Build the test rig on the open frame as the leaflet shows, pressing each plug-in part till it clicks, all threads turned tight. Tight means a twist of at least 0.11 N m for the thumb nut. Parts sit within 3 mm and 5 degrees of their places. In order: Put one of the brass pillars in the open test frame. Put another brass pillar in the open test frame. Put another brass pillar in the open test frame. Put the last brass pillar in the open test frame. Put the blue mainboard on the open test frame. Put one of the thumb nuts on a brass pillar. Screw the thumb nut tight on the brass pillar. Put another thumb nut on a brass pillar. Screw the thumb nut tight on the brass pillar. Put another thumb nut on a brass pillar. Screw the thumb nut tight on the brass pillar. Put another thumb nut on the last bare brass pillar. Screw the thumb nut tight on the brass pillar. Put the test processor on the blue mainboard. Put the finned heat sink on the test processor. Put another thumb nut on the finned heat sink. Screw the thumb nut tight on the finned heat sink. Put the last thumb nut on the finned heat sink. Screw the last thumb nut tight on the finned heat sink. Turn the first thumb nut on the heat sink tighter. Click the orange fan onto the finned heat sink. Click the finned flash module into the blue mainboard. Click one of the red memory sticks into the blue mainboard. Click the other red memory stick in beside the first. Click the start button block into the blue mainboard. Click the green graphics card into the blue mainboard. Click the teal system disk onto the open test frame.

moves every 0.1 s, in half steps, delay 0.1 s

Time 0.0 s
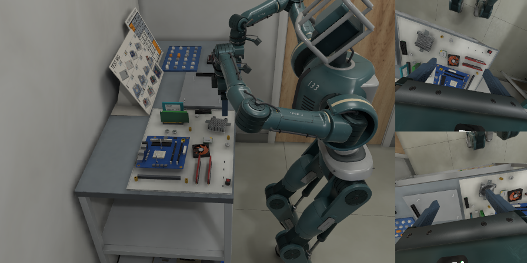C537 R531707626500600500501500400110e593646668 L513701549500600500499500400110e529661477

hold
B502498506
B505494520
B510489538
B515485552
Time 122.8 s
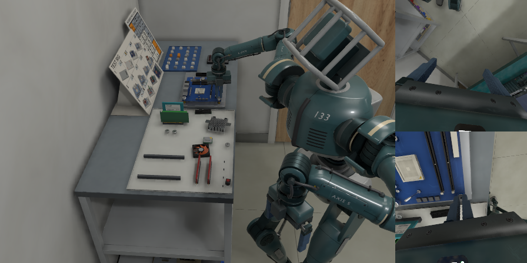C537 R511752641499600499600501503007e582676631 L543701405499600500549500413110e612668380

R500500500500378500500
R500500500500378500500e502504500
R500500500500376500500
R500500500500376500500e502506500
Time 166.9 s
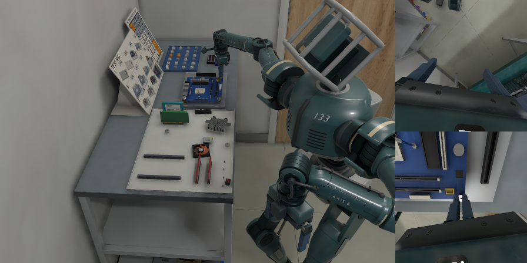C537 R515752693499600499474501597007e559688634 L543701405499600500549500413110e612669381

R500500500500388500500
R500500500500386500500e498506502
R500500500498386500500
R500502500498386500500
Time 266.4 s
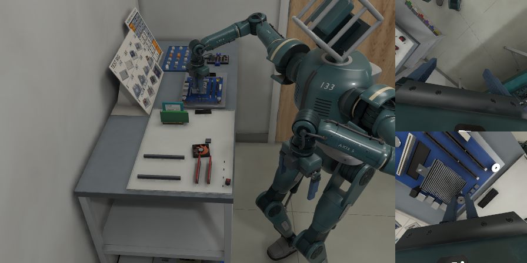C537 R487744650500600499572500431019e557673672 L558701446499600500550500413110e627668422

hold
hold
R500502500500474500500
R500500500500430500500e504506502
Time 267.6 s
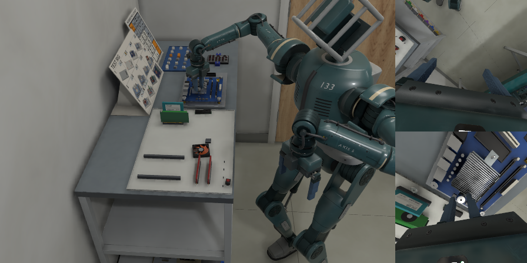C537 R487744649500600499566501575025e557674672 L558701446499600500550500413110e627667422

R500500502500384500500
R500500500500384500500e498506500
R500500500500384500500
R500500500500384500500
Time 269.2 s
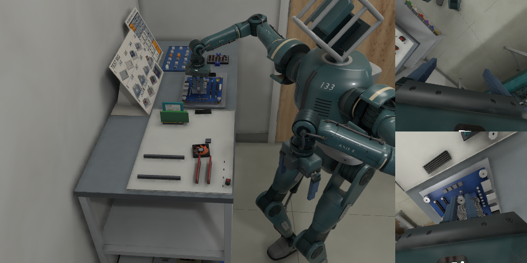C537 R487744650499600499408500539018e557675672 L558701446499600500550500413110e627668422

R502500500500616500500e500502500
R502500500500616500500
R502500500500616500500
R502500500500616500500e500498500
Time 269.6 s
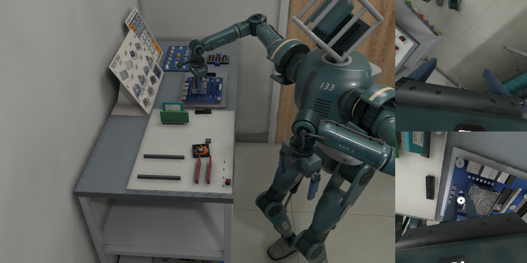C537 R487744650500600500468500595018e557675672 L558701446499600500550500413110e627668422

R502500498500616500500
R502500498500616500500
R502500498500616502500e504504502
R502500498500616502500
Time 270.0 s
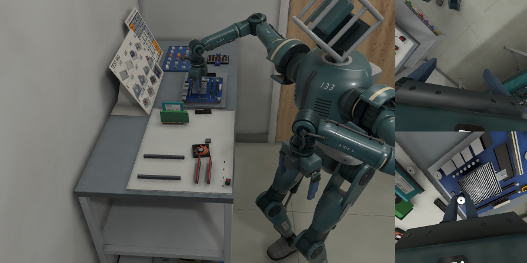C537 R487744650500600500550500586018e557674672 L558701446499600500550500413110e627668422

R502500498498616500500
R502500498498616500500
R502500498498616500500e500502500
R500500498498616500500
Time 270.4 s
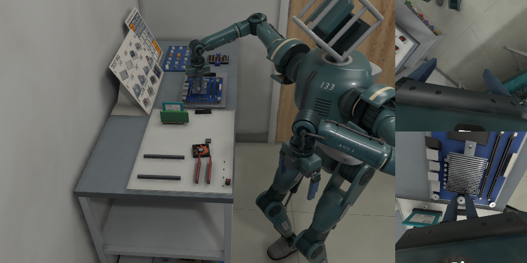C537 R487744650500600500596500530018e557674672 L558701446499600500550500413110e627667422

R500498498500616500500
R500498498500616500500
R500498498500590502500e500500500
R500498498500546502500
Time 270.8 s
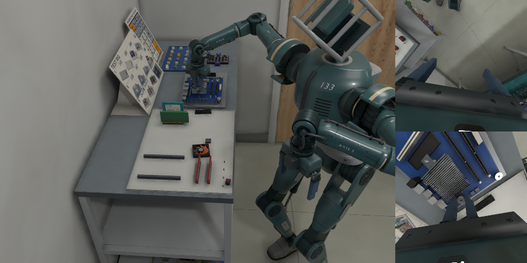C537 R487744650500600500581500441018e557673672 L558701446499600500550500413110e627668422

hold
hold
R500498498498500500510
R500498498498500500508
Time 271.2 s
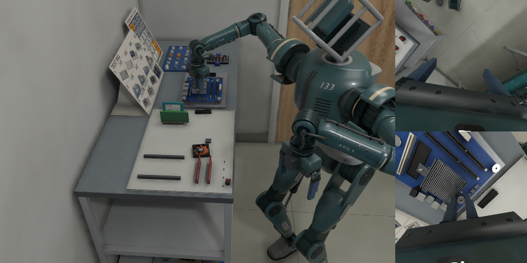C537 R487744650500600500573500432018e557674672 L558701446499600500550500413110e627667422

hold
R500500500
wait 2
R500490500
R500478500
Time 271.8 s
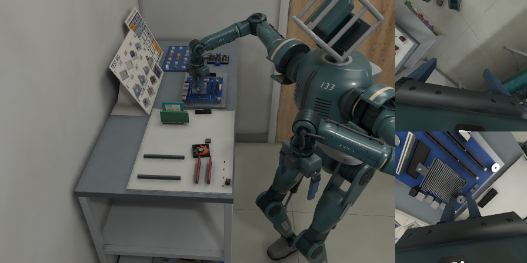C537 R487744650500600499573499432026e557674672 L558701446499600500550500413110e627668422

R498476498500498500500
R496482498500494500507
R488490493500480500500
R477496485500466500500
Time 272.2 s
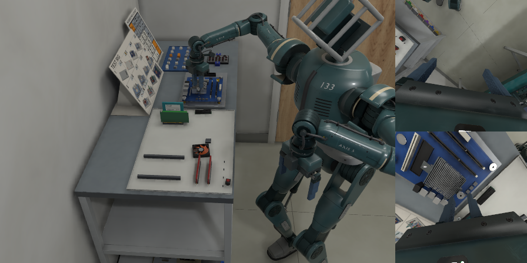C537 R486740649500600499576499435033e557674672 L558701446499600500550500413110e627668422

R463500476500464500500
R448502471500468500500
R438502463500472500500
R430500460500474500500
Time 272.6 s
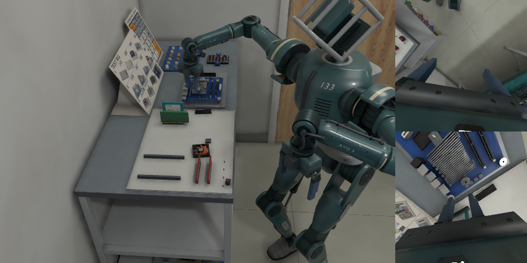C537 R479740645500600499588500453033e549676670 L558701446499600500550500413110e627668422

R428500456502468500500
R430502458502460500500
R438502461500462500500
R448502469500468500500
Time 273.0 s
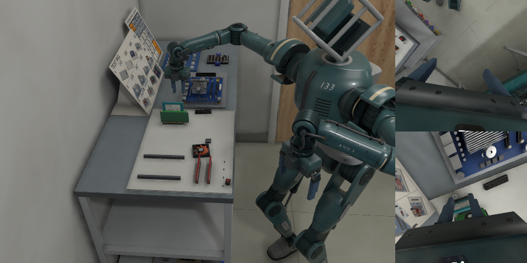C537 R462740635501600499598499480033e534681662 L558701446499600500550500413110e627667422

R463512478500476502500
R475528485500484502500
R488548493500492500500
R496560498
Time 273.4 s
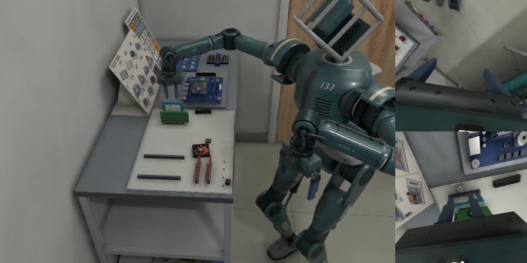C537 R455742631500600499600500494033e526684656 L558701446499600500550500413110e627667422

R500552500
R500534502500500502500
R500518500
hold
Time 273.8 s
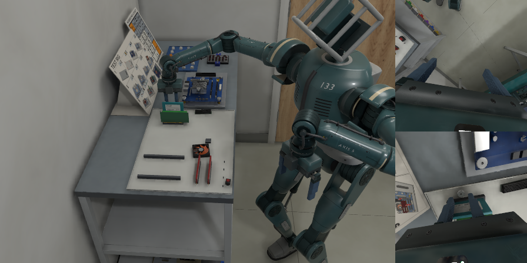C537 R455753631500600499600500496033e525686655 L558701446499600500550500413110e627668422

R500502500
hold
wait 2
R500506500
R500514500
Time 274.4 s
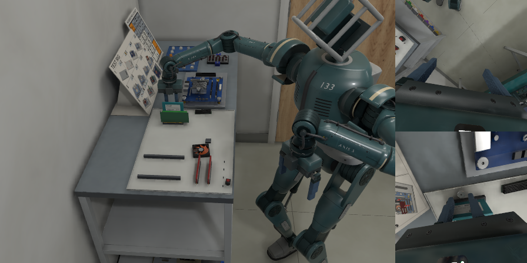C537 R455754631500600499600500496033e525686655 L558701446499600500550500413110e627668422

R500524500
R500530500
R500526500
R500518500
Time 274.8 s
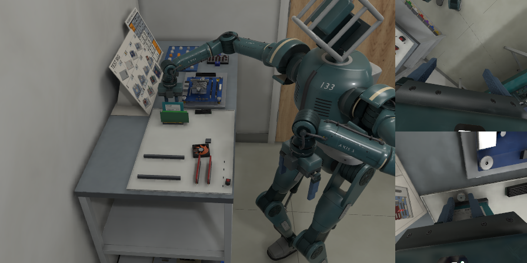C537 R455759631500600499600500496033e524687654 L558701446499600500550500413110e627668422

R500510500
hold
R500502500
R500500500500500500467
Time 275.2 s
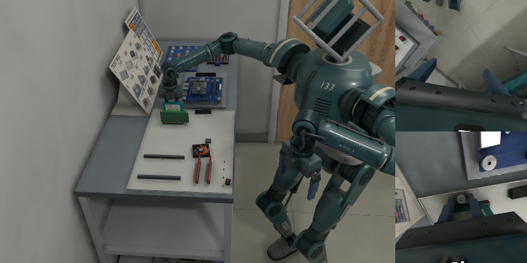C537 R455761631500600499600500496033e524688654 L558701446499600500550500413110e627668422

R500500500
hold
hold
hold
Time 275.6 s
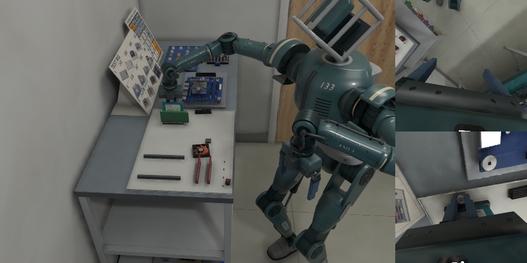C537 R455761631500600499600500496018e524688654 L558701446499600500550500413110e627668422

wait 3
R500488500
R500474500
R500452500
R500432500
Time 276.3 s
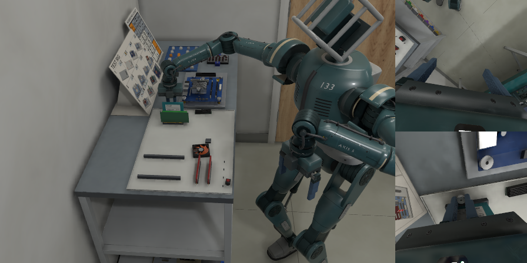C537 R455757630500600499600500496018e524687654 L558701446499600500550500413110e627668422

R500418502500498500500
R504416506500494500500
R513430517500484500500
R524452531500470498500
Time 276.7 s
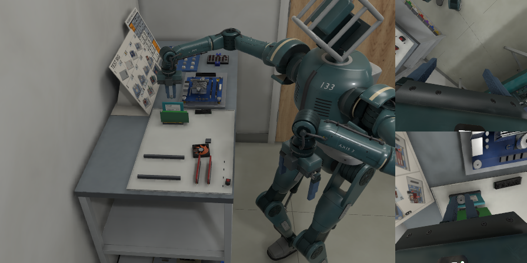C537 R455740631499600499600501499018e526684656 L558701446499600500550500413110e627668422

R539476550500452498500
R552492565500436500500
R562500583500420500500e573478546
R571500592500410498500e580480544
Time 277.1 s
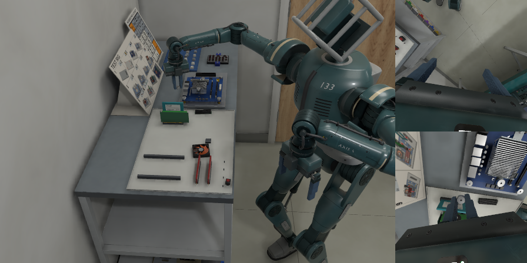C537 R464736643500600500593500537018e535680663 L558701446499600500550500413110e627668422

R573500596500408498500e582480538
R571500594500408500500e582482532
R567500587500414500500e575486524
R558500573500424500500e563490517
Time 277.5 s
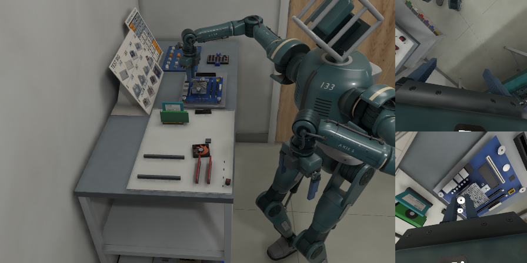C537 R480736663500600500550501587018e552676671 L558701446499600500550500413110e627667422

R545504556500442500500
R532508540500460498500
R517514523500476498500
R507518512500488500500
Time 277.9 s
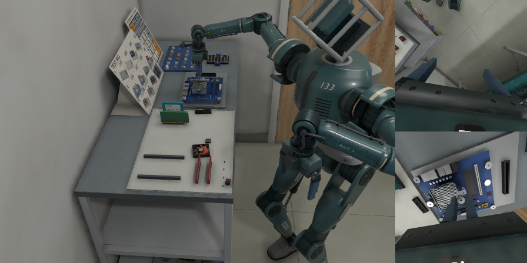C537 R489737674500600499514501599018e563674673 L558701446499600500550500413110e627668422

R502514504
R500506500
hold
hold
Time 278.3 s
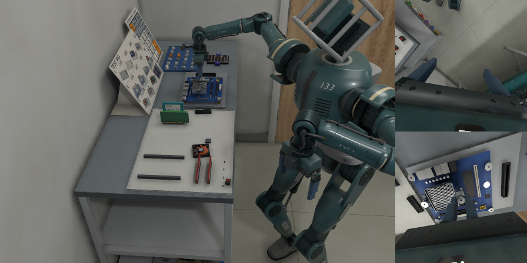C537 R489740674500600499511501599018e563674673 L558701446499600500550500413110e627668422

hold
R500506500
R500510500
R500510500
R500510500
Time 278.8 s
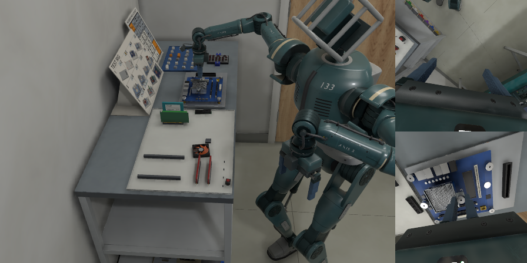C537 R489741674500600499511501599018e563674673 L558701446499600500550500413110e627668422

R500510500
R500508500
R502510500
R500512500
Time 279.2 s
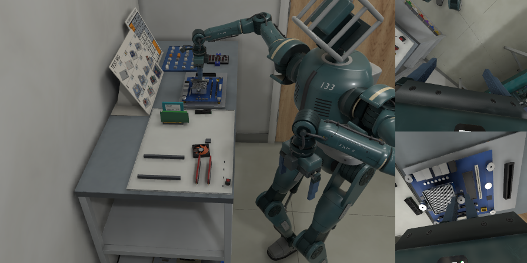C537 R489743674500600499511501599018e563674673 L558701446499600500550500413110e627668422

R500508500
hold
hold
R500504500500548500500
R500504500500594500500e500502500
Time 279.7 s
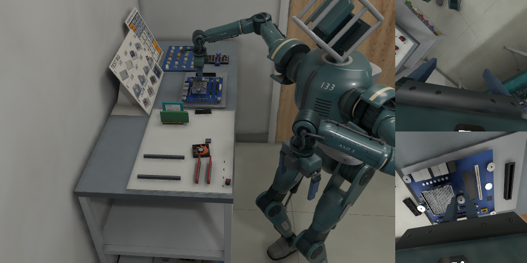C537 R489744674499600499511501599018e563674673 L558701446499600500550500413110e627668422

R500504500500614500500
R500504500498616500500
R500504500500618500500e502498500
R500504500500618500500
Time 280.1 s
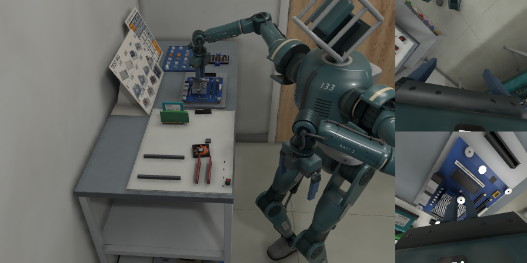C537 R489744674499600499575501566018e563673673 L558701446499600500550500413110e627668422

R500504500500618500500
R500504500498616500500e500500500
R500504500498616500500
R500504500500616500500
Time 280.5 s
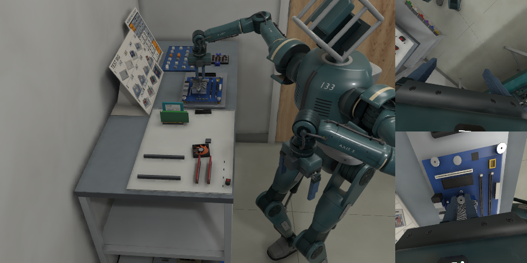C537 R489744674499600499599500487018e562673673 L558701446499600500550500413110e627668422

R500504500500618500500
R500502500500610500500e502498500
R500502500500570500500
R500502500500528500500
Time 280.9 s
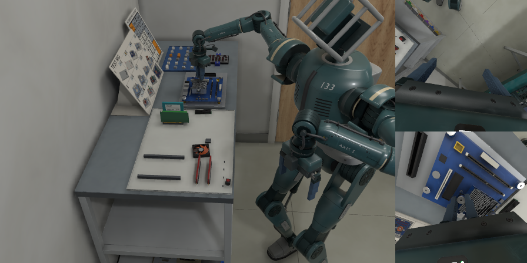C537 R489744674499600499557500418018e562672673 L558701446499600500550500413110e627668422

hold
hold
R500502500500500500510
R500502500500500500508
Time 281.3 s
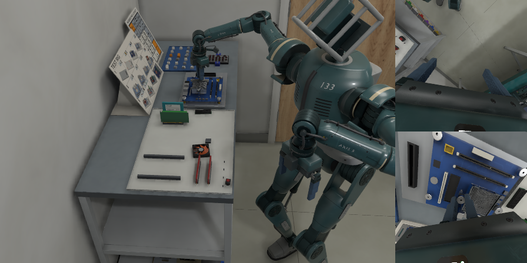C537 R489744674500600499547500412018e562672673 L558701446499600500550500413110e627667422

hold
hold
R500500500500492500500
R500500500500450500500
